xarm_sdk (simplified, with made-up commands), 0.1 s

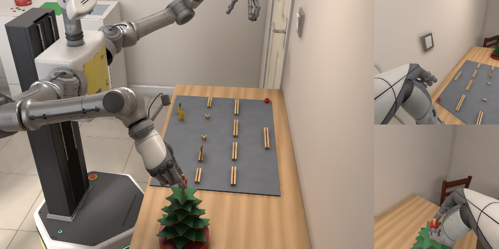R 584 -588 222, 46 17 -87, 36 -93 0, 7, tips 16 35 134, 17 68 135, 7 49 68, -11 47 60. L 639 331 350, -22 -37 -90, -86 52 0, 104, tips 9 10 133, 25 -112 135, 6 -113 135, -11 -113 131. Base. Camera 749 -1334 893, -16 82 -55, 98 19 -1
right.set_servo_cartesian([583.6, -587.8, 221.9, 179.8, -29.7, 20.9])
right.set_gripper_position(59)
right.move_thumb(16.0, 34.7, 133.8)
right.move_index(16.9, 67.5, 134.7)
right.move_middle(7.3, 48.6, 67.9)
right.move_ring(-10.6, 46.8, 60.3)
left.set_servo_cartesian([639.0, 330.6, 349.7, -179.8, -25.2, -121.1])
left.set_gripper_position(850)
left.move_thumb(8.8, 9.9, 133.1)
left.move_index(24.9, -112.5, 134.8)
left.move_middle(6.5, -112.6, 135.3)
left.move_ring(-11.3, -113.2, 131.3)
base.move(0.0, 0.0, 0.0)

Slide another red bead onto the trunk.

right.set_servo_cartesian([583.8, -587.4, 203.1, 179.9, -29.8, 20.9])
right.set_gripper_position(0)
right.move_thumb(15.9, 42.5, 131.9)
right.move_index(17.7, 61.6, 132.9)
right.move_middle(7.3, 48.7, 67.8)
right.move_ring(-10.6, 46.2, 60.6)
left.set_servo_cartesian([638.9, 330.5, 349.8, -179.8, -25.2, -121.1])
